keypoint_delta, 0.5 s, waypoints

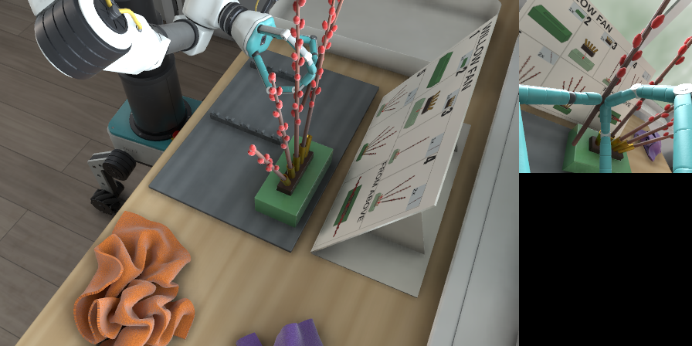R 101 605 636, 74 11 -66, -63 -21 -75, 3, tips 0 -12 167, 4 3 167, -5 3 168. Camera 788, -2 81 58, 100 2 0

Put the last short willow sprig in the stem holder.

R497505455511457515519451523t500503499i496497498m504497497
